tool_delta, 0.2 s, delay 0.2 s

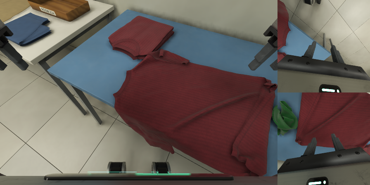R 340 237 249, 0 100 0, -100 0 0, 50. L -341 238 249, 0 100 0, -100 0 0, 50. Base. Head 0 56. Camera 1259, 0 83 56, 100 0 0

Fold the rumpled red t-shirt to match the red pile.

R500500500500500500500 L500499500500500500500 B500500580
